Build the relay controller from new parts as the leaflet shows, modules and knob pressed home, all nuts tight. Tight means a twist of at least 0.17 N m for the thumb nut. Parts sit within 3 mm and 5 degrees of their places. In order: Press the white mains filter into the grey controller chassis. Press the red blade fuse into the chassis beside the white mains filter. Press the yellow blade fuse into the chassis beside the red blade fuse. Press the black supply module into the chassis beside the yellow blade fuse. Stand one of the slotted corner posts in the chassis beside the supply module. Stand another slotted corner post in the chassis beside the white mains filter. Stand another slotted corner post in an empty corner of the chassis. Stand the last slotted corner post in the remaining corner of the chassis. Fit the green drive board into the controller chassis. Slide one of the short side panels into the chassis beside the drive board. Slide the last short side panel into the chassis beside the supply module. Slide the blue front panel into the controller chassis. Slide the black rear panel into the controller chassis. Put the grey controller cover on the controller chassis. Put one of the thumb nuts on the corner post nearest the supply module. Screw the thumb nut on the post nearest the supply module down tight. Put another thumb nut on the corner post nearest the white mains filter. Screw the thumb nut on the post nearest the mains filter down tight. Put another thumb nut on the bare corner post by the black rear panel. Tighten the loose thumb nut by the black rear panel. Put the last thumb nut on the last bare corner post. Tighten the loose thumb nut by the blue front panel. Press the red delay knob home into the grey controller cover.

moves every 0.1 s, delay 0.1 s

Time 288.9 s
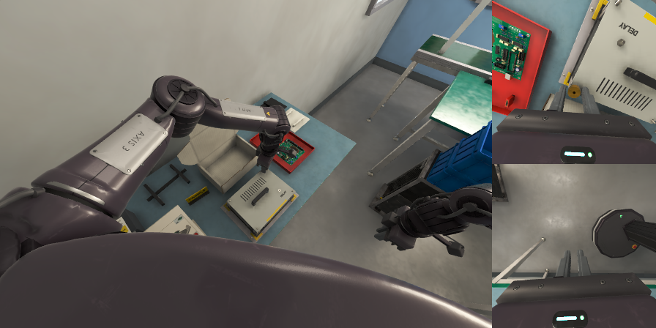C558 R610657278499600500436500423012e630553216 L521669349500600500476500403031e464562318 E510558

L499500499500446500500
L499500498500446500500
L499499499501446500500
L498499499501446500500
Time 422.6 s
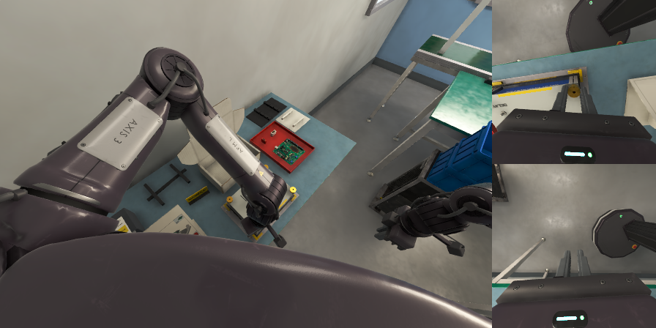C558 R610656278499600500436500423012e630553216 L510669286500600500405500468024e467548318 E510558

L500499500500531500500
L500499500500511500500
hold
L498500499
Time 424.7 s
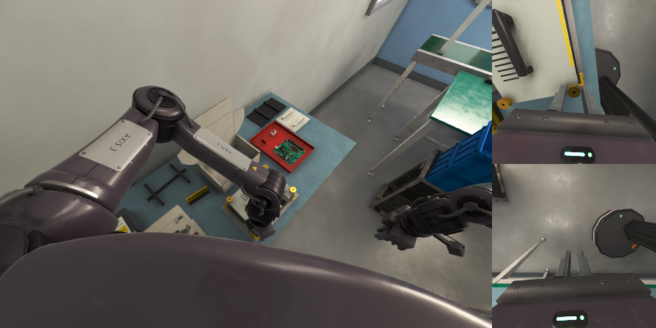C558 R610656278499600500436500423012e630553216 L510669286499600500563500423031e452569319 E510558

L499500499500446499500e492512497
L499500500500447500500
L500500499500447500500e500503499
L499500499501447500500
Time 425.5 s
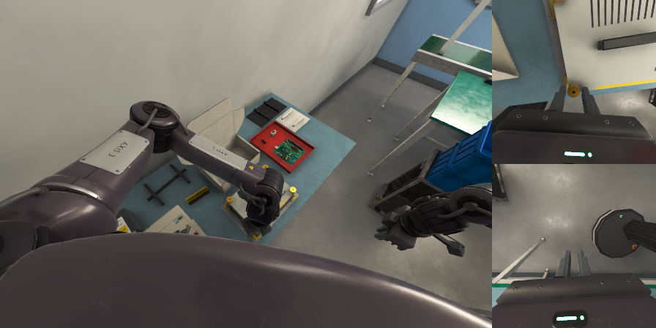C558 R610657278499600500436500423012e630553216 L510669286500600500573500568031e449573318 E510558

L499500499500447500500e501498501
L499500499500446500500e498501501
L499499500500446500500e500501500
L499499499500447500490e500501500
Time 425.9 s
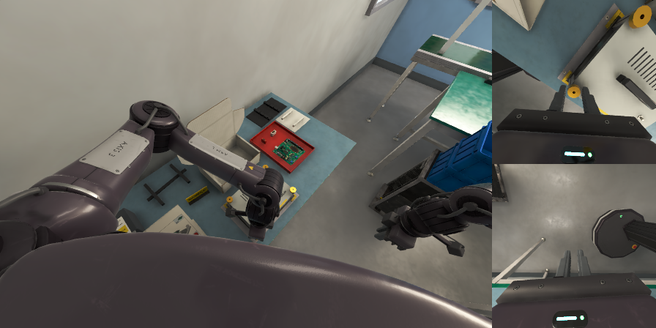C558 R610656278499600500436500423012e630553216 L510669286500600500500500600031e449573318 E510558

L499499499500447500500
L499500499500450500500
L499500500500467500500e497508497
L499500499500490500500
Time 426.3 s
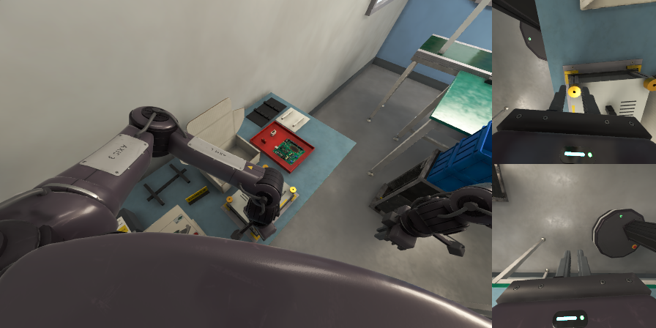C558 R610656278499600500436500423012e630553216 L510669286500600500432500573025e447577317 E510558

L499499499500519500500
L499499499500543500500
L499499499500553499495e508483505
L499499499500554499500
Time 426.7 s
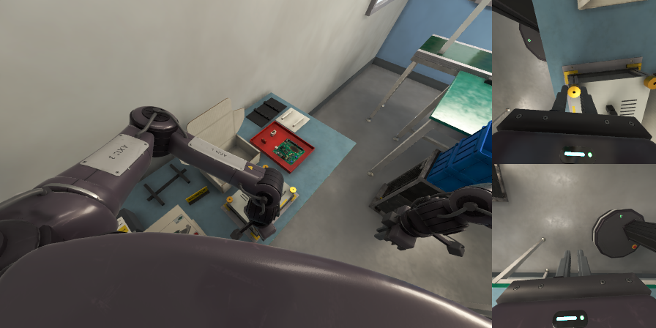C558 R610657278499600500436500423012e630553216 L510669286500600500464500593024e449573318 E510558

L499499499500554500500
L499499499500555500500
L499499499500555500500e512481503
L499499499500554500500
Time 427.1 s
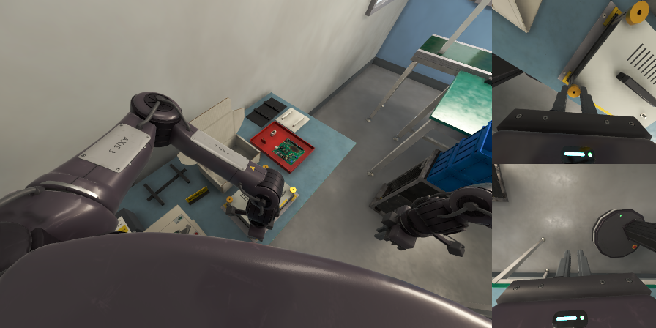C558 R610656278499600500436500423012e630553216 L510669286500600500545500589024e454566320 E510558

L499499499500554500500
L499499499500554500500e513482501
L499499499500554500500
L499499500500555500500
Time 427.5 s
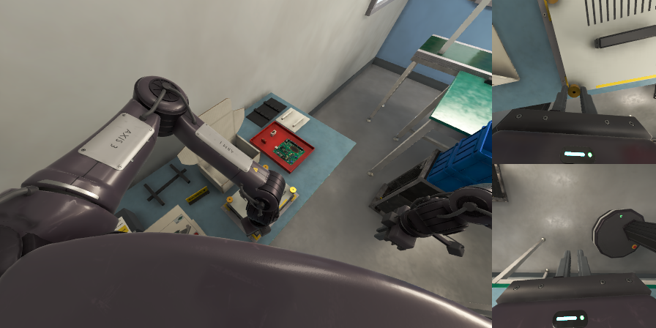C558 R610657278499600500436500423012e630553216 L510669286500600499596500528024e459558320 E510558

L499499500500555500500e515481498
L499499500500554500500
L499499500500554500500
L499499500500554500500e511488497
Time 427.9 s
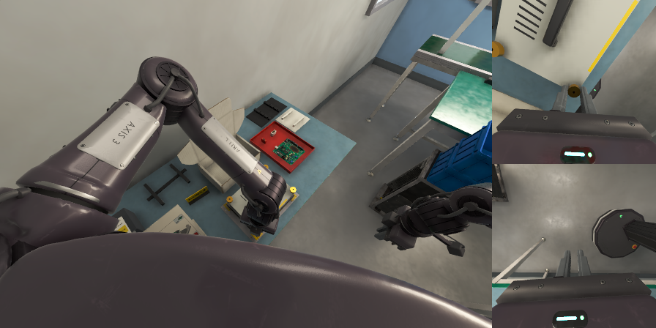C558 R610656278499600500436500423012e630553216 L510669286499600499585500447024e465550319 E510558

L499499500500554499500e504496499
L499499500500554499500e501499500
L499499500500555499500e500501501
L499499499500554500500e500500500
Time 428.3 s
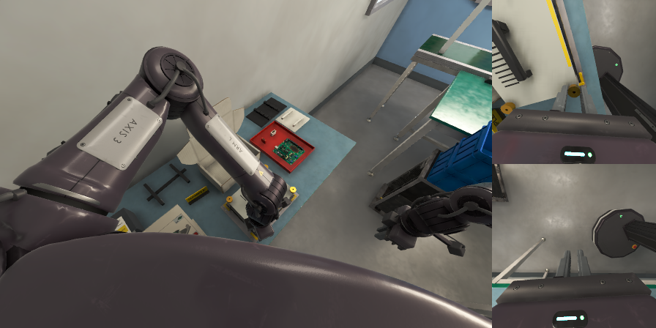C558 R610657279499600500436500423012e630553216 L510669286499600500518500402024e466549319 E510558

L499499499500554500500e500500500
Re500502502 L499499499500555500500e498501501
L499499499500555500500e500499500
L499499499500554500500e500498500
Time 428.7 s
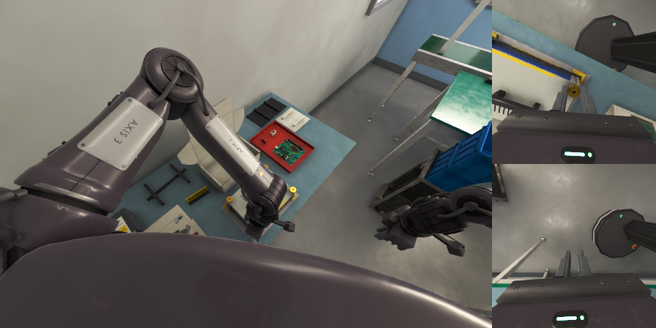C558 R610656278499600500436500423012e630553216 L510669286499600500439500421024e466549318 E510558

L499499499500554500500e500499500
L499498499500554500510e503495499
L499498499500554500507
L499498499500551500500
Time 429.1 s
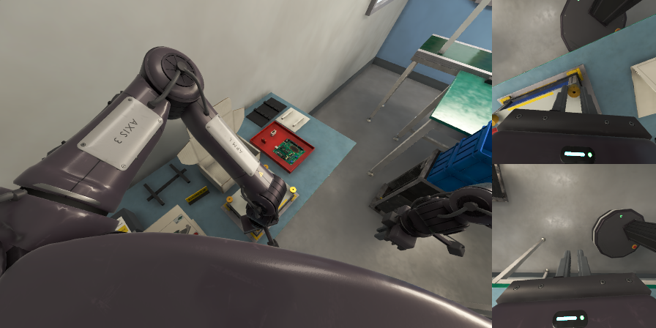C558 R610656278499600500436500423012e630553216 L510669286500600501400500491024e469546318 E510558

L499498499500532500500
L499499499500511500500
hold
hold
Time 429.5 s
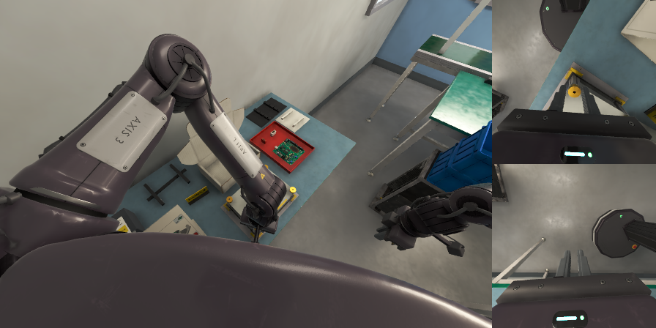C558 R610657278499600500436500423012e630553216 L510669286500600500405500530031e471543317 E510558

hold
hold
hold
L499499499500477500500
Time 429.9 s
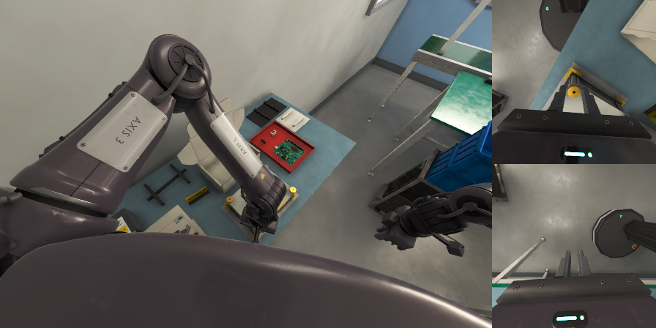C558 R610657278499600500436500423012e630553216 L510669286500600500404500529031e471543317 E510558

L499499500500454500500
L499500500500447500500
L498500499500447500500
L499500499500446500500
